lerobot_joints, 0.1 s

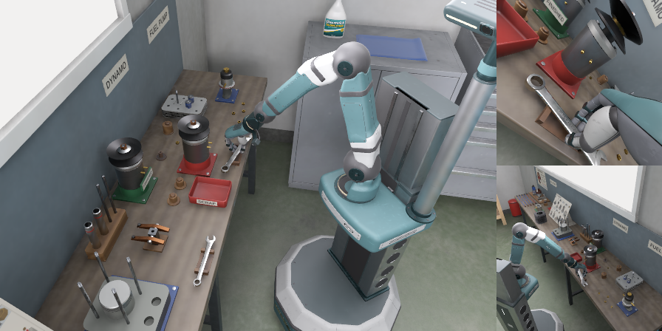R joints 56 11 131 1 -15, 319 -381 27, -12 -10 -99, 71 -70 -2, 15, tips 16 27 125, 21 57 125, 4 57 125. Torso joints 483. Base. Camera 773 637 986, -32 -65 -68, -90 43 1
{"j1.pos": 56.5, "j2.pos": 10.9, "j3.pos": 131.0, "j4.pos": 1.2, "j5.pos": -15.1, "grip.pos": 16, "thumb_x.pos": 15.5, "thumb_y.pos": 27.3, "thumb_z.pos": 125.1, "index_x.pos": 21.1, "index_y.pos": 57.4, "index_z.pos": 125.5, "middle_x.pos": 4.1, "middle_y.pos": 57.1, "middle_z.pos": 125.5, "t1.pos": 482.8, "forward.pos": 0.0, "left.pos": 0.0, "turn_left.pos": 0.0}

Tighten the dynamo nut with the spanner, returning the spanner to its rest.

{"j1.pos": 55.8, "j2.pos": 11.0, "j3.pos": 131.4, "j4.pos": -0.3, "j5.pos": -21.0, "grip.pos": 0, "thumb_x.pos": 17.9, "thumb_y.pos": 44.3, "thumb_z.pos": 120.8, "index_x.pos": 20.4, "index_y.pos": 47.2, "index_z.pos": 121.6, "middle_x.pos": 4.4, "middle_y.pos": 52.3, "middle_z.pos": 123.4, "t1.pos": 482.9, "forward.pos": -0.1, "left.pos": 0.0, "turn_left.pos": 0.0}
